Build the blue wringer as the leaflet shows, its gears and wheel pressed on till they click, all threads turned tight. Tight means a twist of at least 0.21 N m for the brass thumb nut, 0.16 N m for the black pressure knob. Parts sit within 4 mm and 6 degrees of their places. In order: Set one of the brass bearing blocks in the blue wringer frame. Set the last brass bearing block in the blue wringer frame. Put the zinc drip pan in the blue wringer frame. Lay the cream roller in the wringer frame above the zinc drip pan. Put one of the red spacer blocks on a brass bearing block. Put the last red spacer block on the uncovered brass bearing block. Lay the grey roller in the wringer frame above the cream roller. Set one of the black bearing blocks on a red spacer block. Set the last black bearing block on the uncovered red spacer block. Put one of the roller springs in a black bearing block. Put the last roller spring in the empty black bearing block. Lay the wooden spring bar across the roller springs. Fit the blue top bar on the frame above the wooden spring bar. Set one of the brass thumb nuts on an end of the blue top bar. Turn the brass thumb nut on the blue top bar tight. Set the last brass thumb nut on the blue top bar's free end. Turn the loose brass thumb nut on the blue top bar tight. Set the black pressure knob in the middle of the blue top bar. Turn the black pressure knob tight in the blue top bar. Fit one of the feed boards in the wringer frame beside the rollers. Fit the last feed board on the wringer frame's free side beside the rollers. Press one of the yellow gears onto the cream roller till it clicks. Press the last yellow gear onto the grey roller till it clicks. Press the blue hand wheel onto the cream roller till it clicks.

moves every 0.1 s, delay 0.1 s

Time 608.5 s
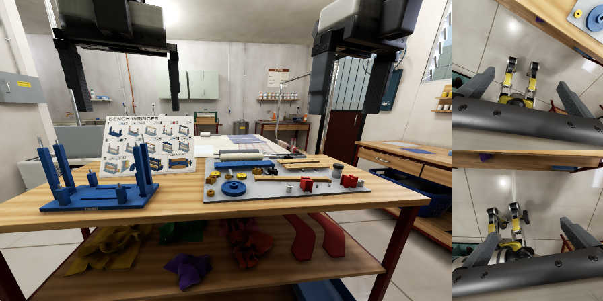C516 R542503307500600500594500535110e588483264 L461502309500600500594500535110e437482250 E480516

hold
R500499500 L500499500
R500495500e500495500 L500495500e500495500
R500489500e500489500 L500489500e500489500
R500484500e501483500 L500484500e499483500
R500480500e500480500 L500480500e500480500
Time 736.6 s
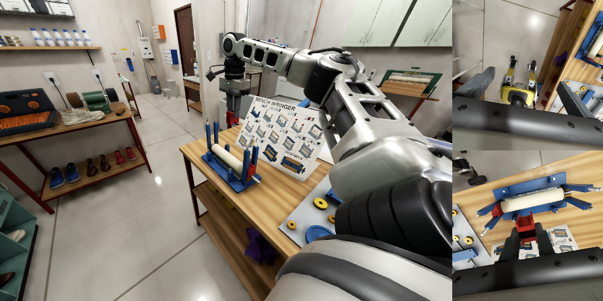C534 R503554385500600500440500580027e554515331 L436493293500600500577500564110e437473228 E460534

B550500500
B545500500
B540500500
B534500500
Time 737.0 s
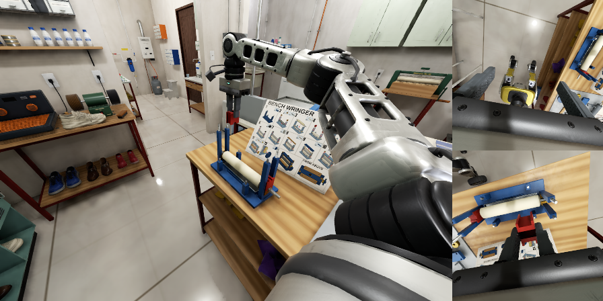C534 R503555385500600500440500580027e553515332 L436493293500600500577500564110e437473228 E460534

B529500500
B524500500
B518500500
B511500500
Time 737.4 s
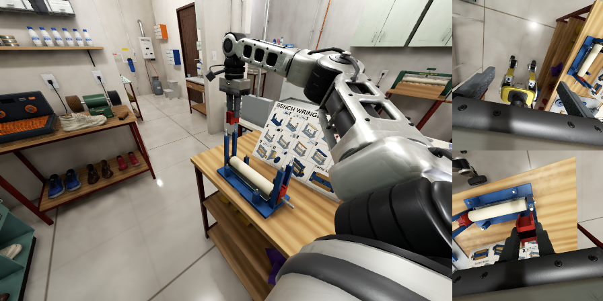C534 R503554385500600500440500580027e553515333 L436493293500600500577500564110e436473229 E460534

B505500500
hold
hold
hold
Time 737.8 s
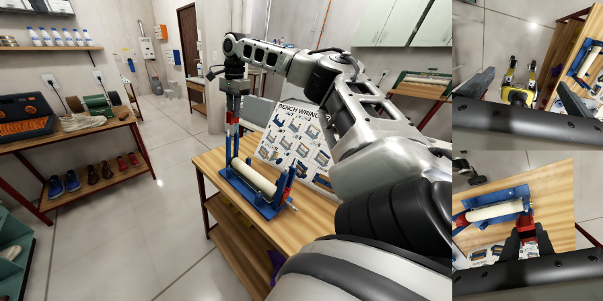C534 R503554385500600500440500580027e552515334 L436493293500600500577500564110e435473230 E460534

hold
R501506502
R502513503
R501516503
R500514502500501499500
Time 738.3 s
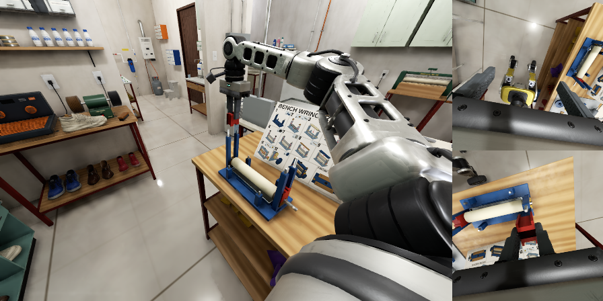C534 R504557386500600500440500580027e552516334 L436493293500600500577500564110e435473230 E460534

R500513500
R500514500500500500500
R501514500
R500514500
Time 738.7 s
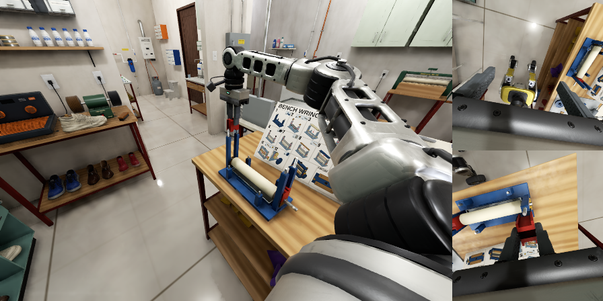C534 R504563386500600500440500580027e553519335 L435493293500600500577500564110e435473230 E460534

R500513500
R500513500
R500513500
R500513500
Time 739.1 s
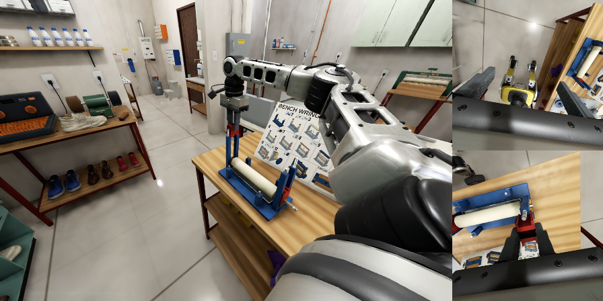C534 R504569386500600500440500580027e554521335 L435493293500600500577500564110e435473230 E460534

R500515500
R500518500
R500518500
R500517500e501502500
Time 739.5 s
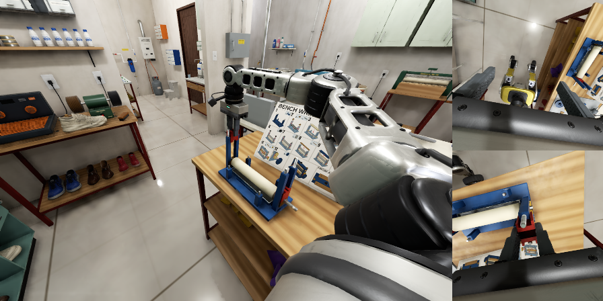C534 R504576386500600500440500580027e555524335 L435493293500600500577500564110e435473230 E460534

R500512500501500499500
R500507500502500497500
R500504500504500494500
R501502501507500491500
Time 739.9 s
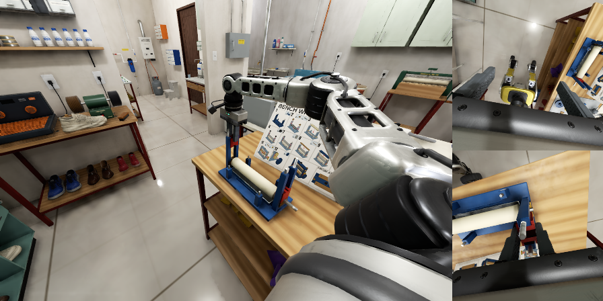C534 R504581386502600501440500580027e554525335 L436493293500600500577500564110e435473230 E460534

R501500501509500489500
R501499501509500488500
R501499501508500488500
R501499501509500488500
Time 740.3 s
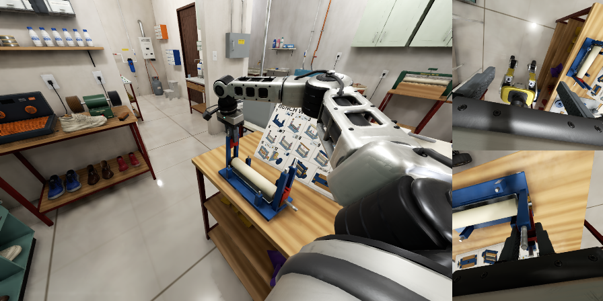C534 R504582387517598513440500580027e552523336 L435493293500600500577500564110e435473230 E460534

R501499501509500488500
R501500501509500488500
R501500501509500488500
R501500501509500488500
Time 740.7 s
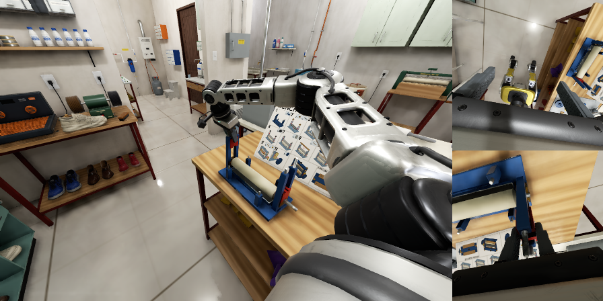C534 R504581387533591525440500580027e547522336 L435493293500600500577500564110e435473230 E460534

R501500501509500488500e486495500
R501499500509500488500
R501499500509500488500
R501499501508500489500
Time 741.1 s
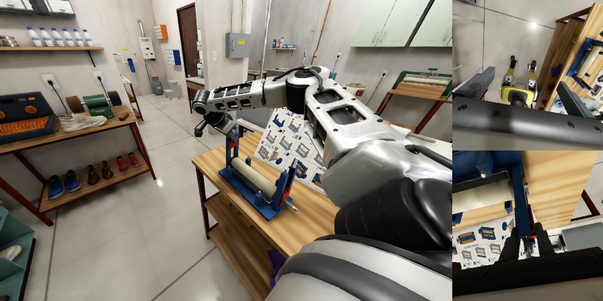C534 R505581387548580536440500580027e541521337 L436493293500600500577500564110e435473230 E460534

R501500501508500489500
R501499501509500488500
R501500500509500488500
R501500500508500490500
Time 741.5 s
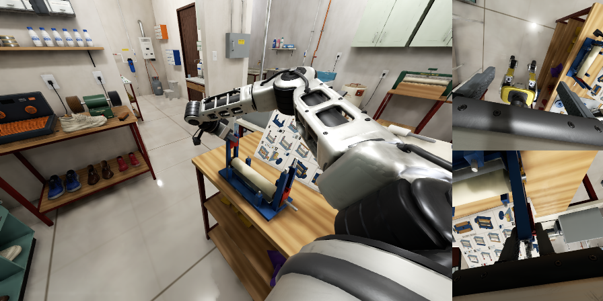C534 R505581387561565546440500580027e535521337 L436493293500600500577500564110e435473230 E460534

R501501500505500494500
R500502500
R500507500499500500500
R500513500498500501500
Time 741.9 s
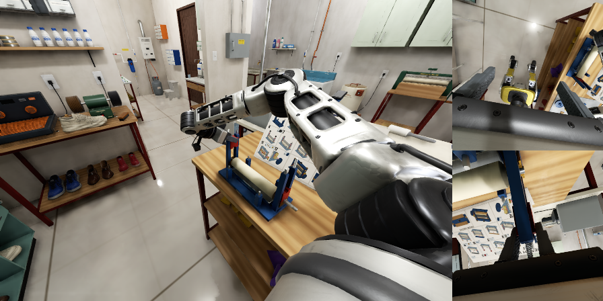C534 R505581387567555550440499580027e531522337 L436493293500600500577500564110e435473230 E460534

R500518500
R500521500
R500523500500500501500
R500522500e495508500
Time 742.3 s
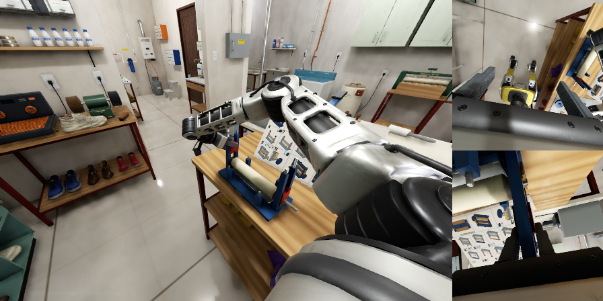C534 R505588387566557549440500580027e530526337 L435493293500600500577500564110e435473230 E460534

R500519500
R499515500
R500511500
R500508500
